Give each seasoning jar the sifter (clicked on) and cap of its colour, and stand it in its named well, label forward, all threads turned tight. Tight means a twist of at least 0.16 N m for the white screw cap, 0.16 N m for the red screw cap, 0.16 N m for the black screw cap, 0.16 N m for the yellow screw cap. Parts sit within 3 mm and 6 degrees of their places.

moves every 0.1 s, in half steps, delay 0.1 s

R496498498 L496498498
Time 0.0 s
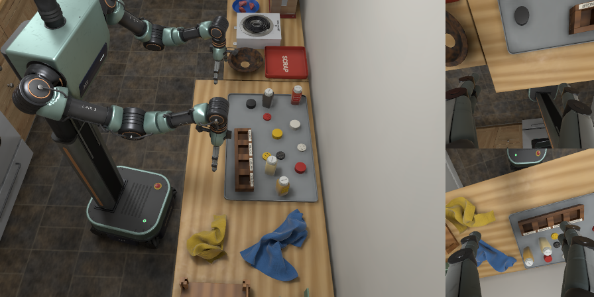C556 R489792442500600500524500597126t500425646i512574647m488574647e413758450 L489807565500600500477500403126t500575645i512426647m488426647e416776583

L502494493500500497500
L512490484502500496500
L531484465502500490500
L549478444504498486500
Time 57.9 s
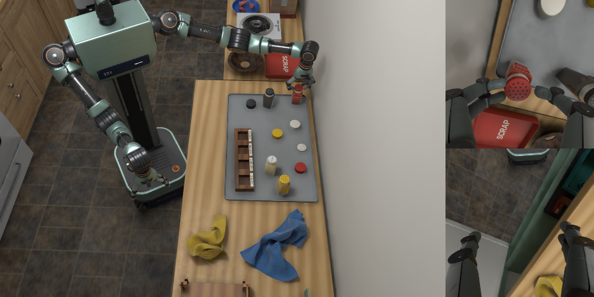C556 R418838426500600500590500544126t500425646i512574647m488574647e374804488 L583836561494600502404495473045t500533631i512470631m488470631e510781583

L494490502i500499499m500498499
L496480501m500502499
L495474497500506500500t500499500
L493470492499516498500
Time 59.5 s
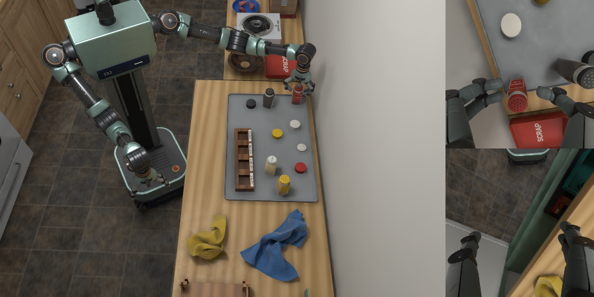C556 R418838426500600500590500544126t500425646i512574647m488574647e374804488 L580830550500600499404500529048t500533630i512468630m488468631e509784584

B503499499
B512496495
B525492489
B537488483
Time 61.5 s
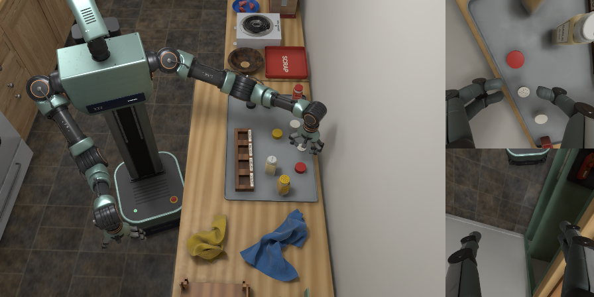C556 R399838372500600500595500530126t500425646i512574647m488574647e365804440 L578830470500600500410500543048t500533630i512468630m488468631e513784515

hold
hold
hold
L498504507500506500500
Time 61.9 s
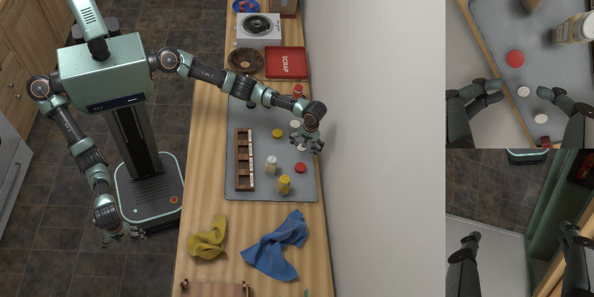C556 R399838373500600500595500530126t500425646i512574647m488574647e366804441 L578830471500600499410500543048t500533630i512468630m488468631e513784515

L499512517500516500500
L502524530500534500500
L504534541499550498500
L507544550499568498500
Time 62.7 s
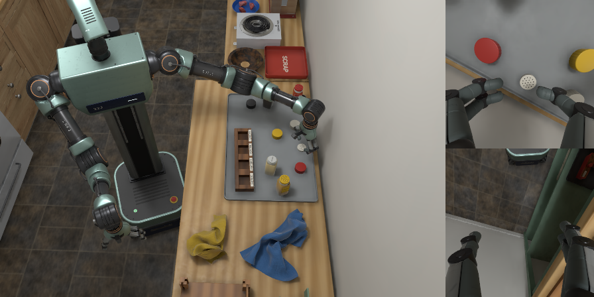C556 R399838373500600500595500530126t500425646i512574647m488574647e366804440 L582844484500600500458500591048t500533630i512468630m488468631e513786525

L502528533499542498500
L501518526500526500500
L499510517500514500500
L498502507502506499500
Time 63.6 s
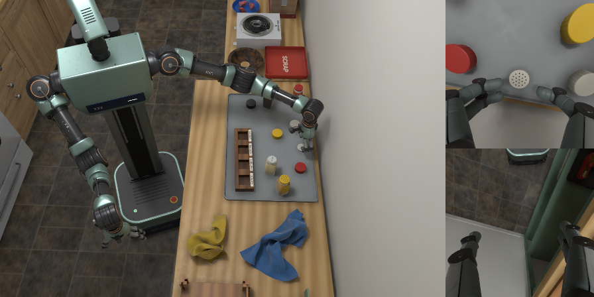C556 R399838373500600500595500530126t500425646i512574647m488574647e365804440 L583850491500600500485500599048t500533630i512468630m488468631e513786529

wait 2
L496504501
L496512501
L496522501
L496528501
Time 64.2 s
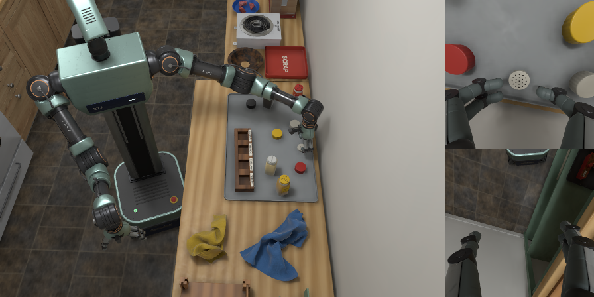C556 R399838373500600500595500530126t500425646i512574647m488574647e366804440 L583852491500600500485500599048t500533630i512468630m488468631e513787528

L496528501
L496524501
L496518501
L497510503
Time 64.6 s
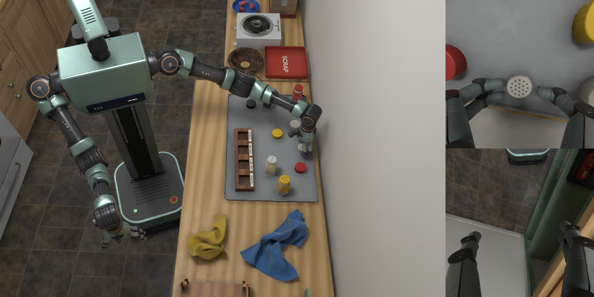C556 R399838372500600500595500530126t500425646i512574647m488574647e366804440 L583858490500600500485500599048t500533630i512468630m488468631e512789526

L497504503
hold
hold
hold
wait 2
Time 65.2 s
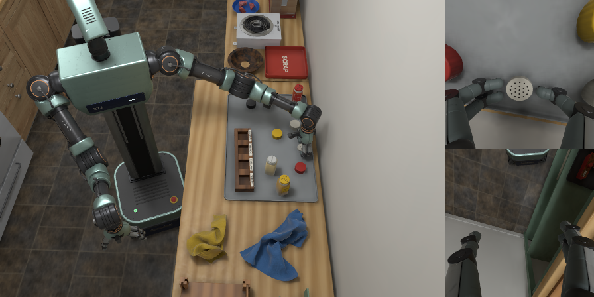C556 R399838373500600500595500530126t500425646i512574647m488574647e366804440 L583860490500600500485500599048t500533630i512468630m488468631e511790525

L496494501
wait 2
L497496503
hold
Lt500497500i500504501m500504500
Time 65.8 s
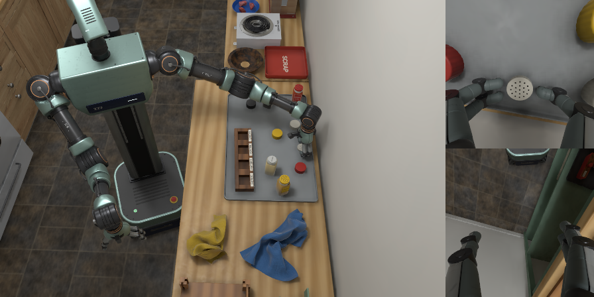C556 R399838373500600500595500530126t500425646i512574647m488574647e366804440 L583859490500600500485500599048t500533630i512468630m488468631e511789525

Lt500496500m500505500
Li500505500
Lt500495500i500505500m500505500
Lt500494500i500505500m500505500
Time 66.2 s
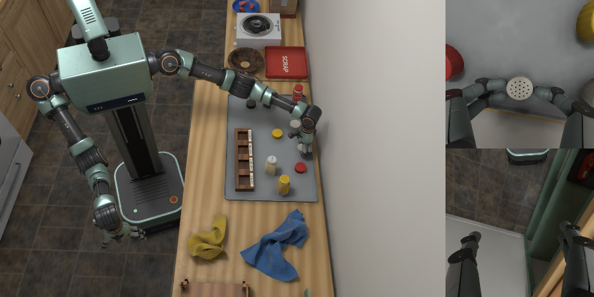C556 R399838373500600500595500530126t500425646i512574647m488574647e366804440 L583859490500600500485500599041t500530630i512472631m488472631e512789524

Li500505500m500505500
Li500505500m500505500
Lt500501499i500502499m500501499
L496496501t500499498i500503498m500502498
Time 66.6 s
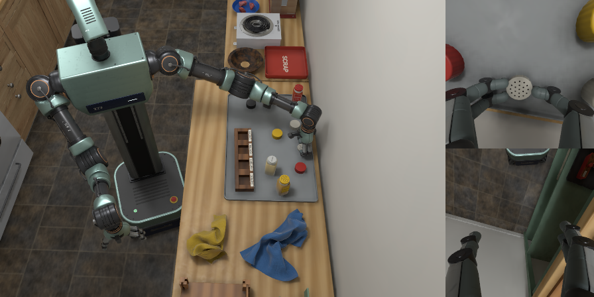C556 R399838373500600500595500530126t500425646i512574647m488574647e366804440 L583859490500600500485500599033t500526630i512476631m488476631e512789524

L497486503t500497498i500504498m500503498
L496472501i500503499m500503499
L486450493499500498500t500496499
L474434483t500495498i500503499m500504499
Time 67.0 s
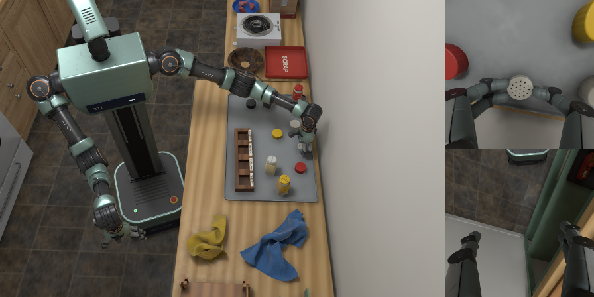C556 R399838372500600500595500530126t500425646i512574647m488574647e366804440 L583856490500600500485500599033t500527629i512477630m488477630e512789525

L454426463t500494498i500504499
L437426443
L425432433t500493497i500505498m500505498
L420438427
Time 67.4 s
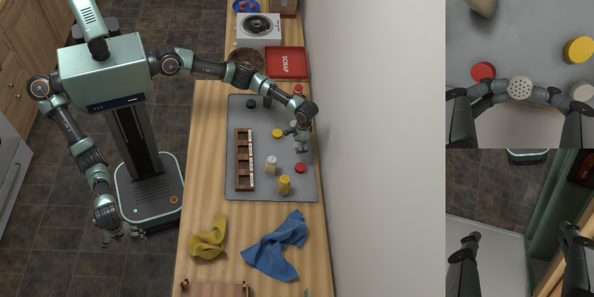C556 R399838373500600500595500530126t500425646i512574647m488574647e366804440 L573842481501600500485500599032t500526630i512477631m488477630e513785534

L425450433t500492497i500507498m500506498
L433458439
L445466452i500507497m500507497
L457474463t500491496i500508497m500508497
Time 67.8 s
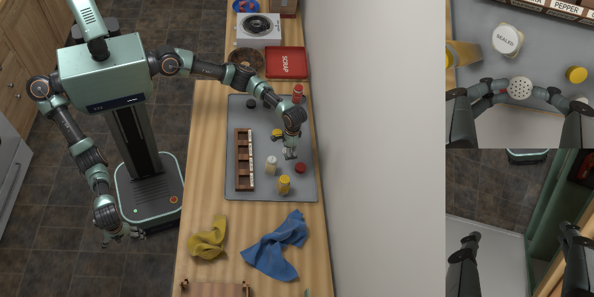C556 R399838372500600500595500530126t500425646i512574647m488574647e366804440 L559832467501600500485500599032t500526630i512477631m488477631e513787532

L469482477
L480488486
L489494494
hold
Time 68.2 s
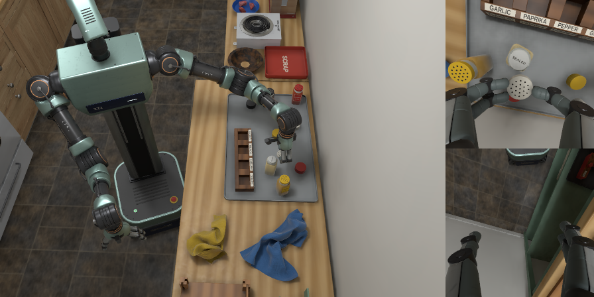C556 R399838372500600500595500530126t500425646i512574647m488574647e366804440 L554829462501600500485500599032t500526630i512477631m488477631e512789528

hold
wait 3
L498498504
hold
hold
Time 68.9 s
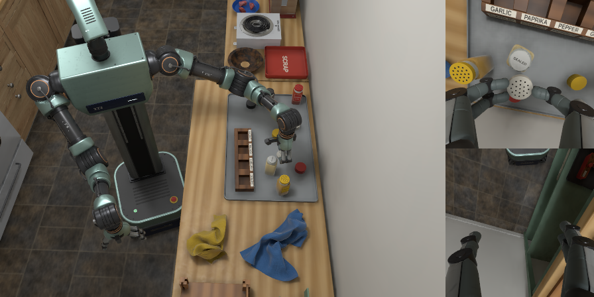C556 R399838373500600500595500530126t500425646i512574647m488574647e366804440 L554829462500600500485500599032t500526630i512477631m488477631e511790527

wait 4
L490498501500500503500
L482498500498500501500
L472500498496500495500
L465502499494500490500
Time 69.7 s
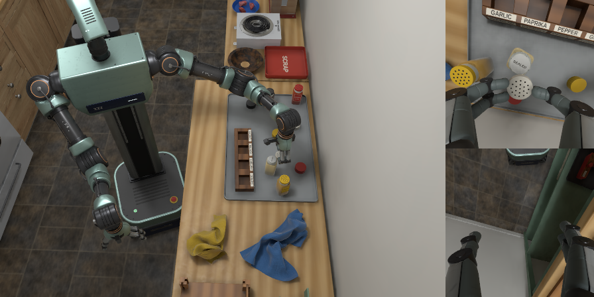C556 R399838372500600500595500530126t500425646i512574647m488574647e366804440 L552830462500600499485501599032t500526630i512477631m488477631e511790528

L462502499492500488500
L465502499492500491500
L472504498495500494500
L480504499496500495500
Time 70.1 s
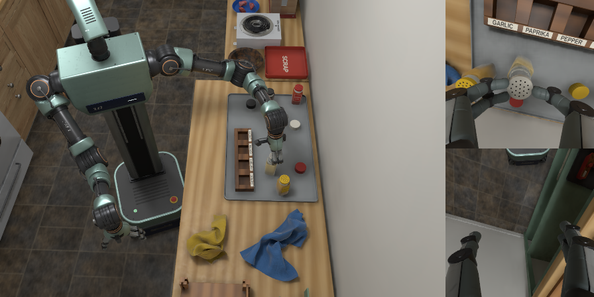C556 R399838373500600500595500530126t500425646i512574647m488574647e366804440 L545831461508600494485507599032t500526630i512477631m488477631e513785537

L490504501
L497504503
L500506503
hold
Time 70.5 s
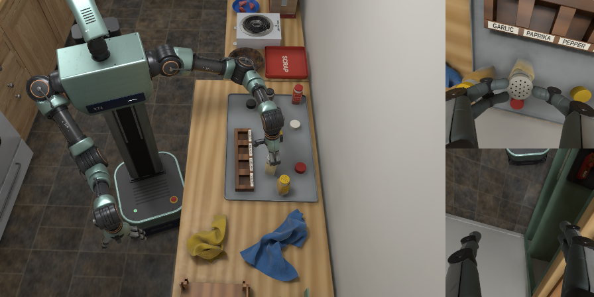C556 R399838372500600500595500530126t500425646i512574647m488574647e366804440 L544832460509599493485508599032t500526630i512477631m488477631e513783540

L498502501
L500500500
L500502500501500502500
L500500500
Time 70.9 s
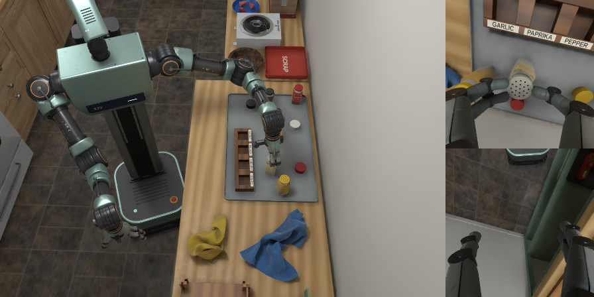C556 R399838373500600500595500530126t500425646i512574647m488574647e366804440 L544833460509599493485508599032t500526630i512477631m488477631e513785539

L501500502502500506500
L500500503505500509500
L498502501508500512500
L496502501508500512500
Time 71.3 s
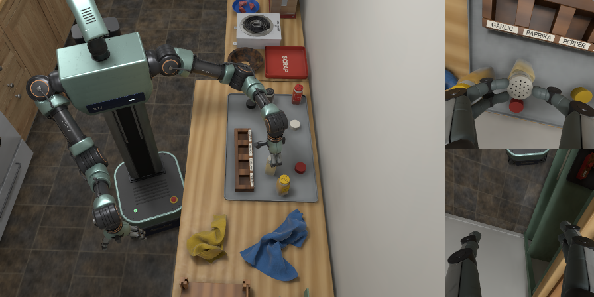C556 R399838373500600500595500530126t500425646i512574647m488574647e366804440 L545834460504600496485505599032t500526630i512477631m488477631e512789535

L496504501506500510500
L497504503507502508500
L497502503
L496502501501500502500
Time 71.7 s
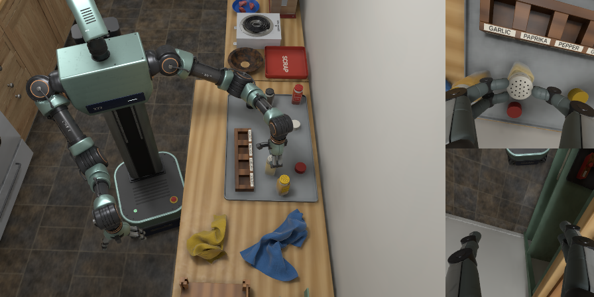C556 R399838373500600500595500530126t500425646i512574647m488574647e366804440 L545835460496600501486499599032t500526630i512477631m488477631e510793529

hold
hold
L497504503t500484493i500514494m500514494
L497510503t500476487i500520490m500520490
L497516503t500475485i500521488m500521488
